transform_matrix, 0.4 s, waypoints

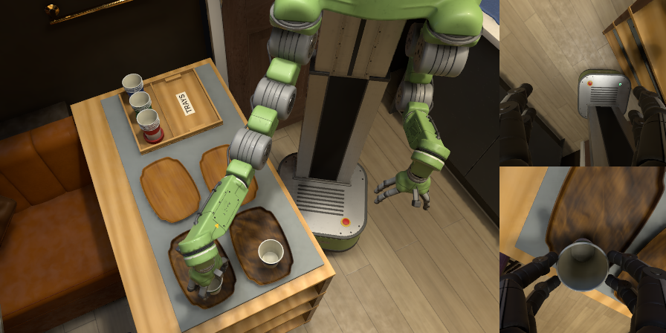R 673 -352 890, 0 0 -100, -93 38 0, 63, tips 19 -39 147, 18 40 147, -18 38 147, -18 -39 147. L 337 193 896, 0 0 -100, 0 -100 0, 126, tips 18 74 147, 18 -74 147, -18 -74 147, -18 74 147. Base. Camera 978 -161 2048, -51 -10 -85, -16 99 -2
right matrix: -0.377 -0.926 -0.003 0.673 -0.926 0.377 -0.001 -0.352 0.002 0.003 -1.000 0.890; gripper: 0.063; thumb: 0.019 -0.039 0.147; index: 0.018 0.040 0.147; middle: -0.018 0.038 0.147; ring: -0.018 -0.039 0.147
left matrix: 1.000 0.001 0.000 0.337 0.001 -1.000 -0.001 0.193 0.000 0.001 -1.000 0.896; gripper: 0.126; thumb: 0.018 0.074 0.147; index: 0.018 -0.074 0.147; middle: -0.018 -0.074 0.147; ring: -0.018 0.074 0.147
base: 0.000 0.000 0.000

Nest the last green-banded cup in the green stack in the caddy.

right matrix: -0.377 -0.926 -0.002 0.634 -0.926 0.377 -0.001 -0.383 0.002 0.001 -1.000 0.937; gripper: 0.060; index: 0.018 0.037 0.147; middle: -0.018 0.035 0.146; ring: -0.018 -0.037 0.147
left matrix: 1.000 0.001 0.001 0.337 0.001 -1.000 -0.001 0.193 0.001 0.001 -1.000 0.896
